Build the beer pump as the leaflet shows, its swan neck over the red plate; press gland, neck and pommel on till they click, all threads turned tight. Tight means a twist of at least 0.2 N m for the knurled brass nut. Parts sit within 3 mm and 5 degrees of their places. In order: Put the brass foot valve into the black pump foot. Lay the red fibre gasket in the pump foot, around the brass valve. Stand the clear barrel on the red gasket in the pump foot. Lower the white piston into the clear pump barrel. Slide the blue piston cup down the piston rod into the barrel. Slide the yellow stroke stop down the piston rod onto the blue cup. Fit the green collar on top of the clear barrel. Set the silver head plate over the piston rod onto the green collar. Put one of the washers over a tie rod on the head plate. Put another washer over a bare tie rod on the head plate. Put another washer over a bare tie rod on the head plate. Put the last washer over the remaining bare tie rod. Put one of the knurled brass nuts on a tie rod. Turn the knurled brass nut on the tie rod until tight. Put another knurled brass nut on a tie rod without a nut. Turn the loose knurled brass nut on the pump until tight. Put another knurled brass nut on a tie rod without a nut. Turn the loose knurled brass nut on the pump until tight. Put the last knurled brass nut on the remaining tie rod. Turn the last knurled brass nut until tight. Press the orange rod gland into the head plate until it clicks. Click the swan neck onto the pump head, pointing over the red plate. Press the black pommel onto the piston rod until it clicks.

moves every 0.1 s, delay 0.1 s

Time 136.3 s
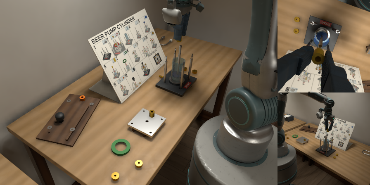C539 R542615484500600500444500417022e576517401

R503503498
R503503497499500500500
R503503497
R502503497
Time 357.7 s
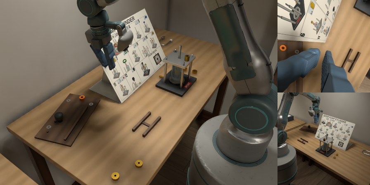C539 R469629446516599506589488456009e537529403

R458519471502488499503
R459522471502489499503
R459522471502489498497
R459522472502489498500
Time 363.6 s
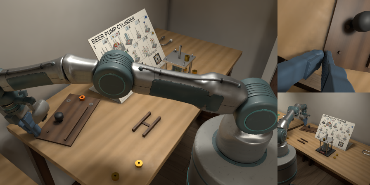C539 R405670403521597511594483470003e485595388

hold
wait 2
R502499499
hold
hold
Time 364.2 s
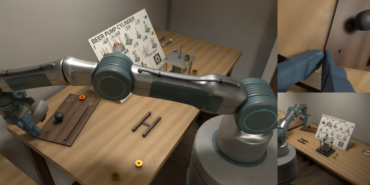C539 R404670403521597511594483470003e485596388

hold
R502496500
R502493499500502501500
R502490497499508503500
R502490495498516504511
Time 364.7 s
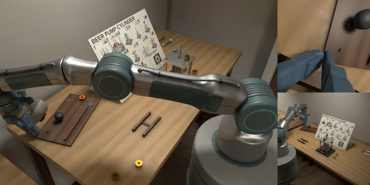C539 R404669402520598510593484466003e486593388

R501491493497525505500
R499494490495532506518
R499495488494534506500
R499498489493534505500
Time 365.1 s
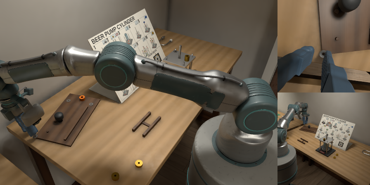C539 R403666399514599496572488432021e488585391

R500500491493528503500
R500500494495520502500
R501499496497511501500
hold
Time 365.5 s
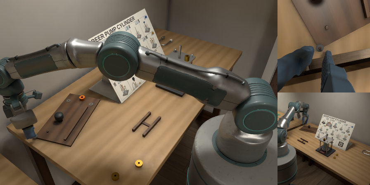C539 R403667396508599486548484414021e490581393

hold
hold
R501502500
R501505500
R501508500
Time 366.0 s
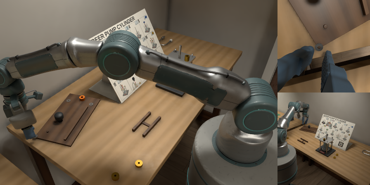C539 R403668396508599485548483414021e489582393

R502509501
R503508501
R504506502
R504504501
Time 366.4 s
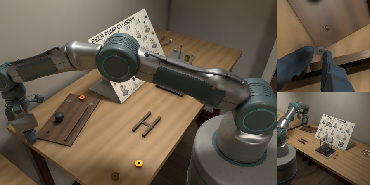C539 R403672396508599485548483414021e489583393

R503504501
hold
R501500500
hold
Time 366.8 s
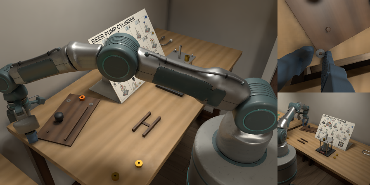C539 R403673396508599485548483414021e489583393

hold
R501500500500500500493
hold
hold
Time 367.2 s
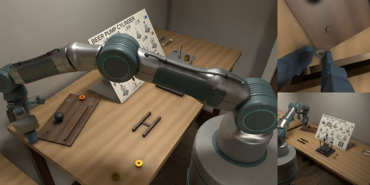C539 R403673396508599485548483414017e489584393

hold
hold
R502500500500500500497
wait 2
R504489502
R509478504500501500500
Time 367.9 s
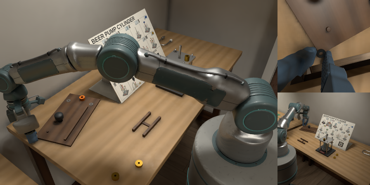C539 R403673396508599485548483414016e489583393

R520468511501504501500
R531467518501506501500
R539469523500508500500
R542473524500509500500
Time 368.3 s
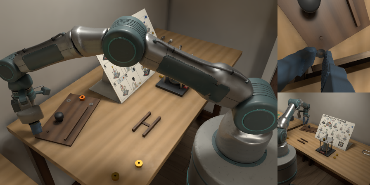C539 R412661402506599486543484411016e499564396

R545478525501509500500
R546480526501509499500
R546483527500509499500
R546484527500509499500
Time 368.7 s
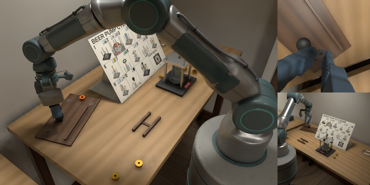C539 R430653413504599485530485406016e513546400

R547484527500509500500
R546483526501509500500
R546483527501510499500
R546483527500510499500
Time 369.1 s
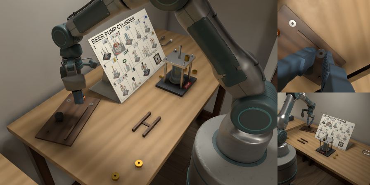C539 R449647424501599485517485403016e527535403

R546484527500509500500
R546484527500509500500
R546484526500509499500
R546483527500509499500
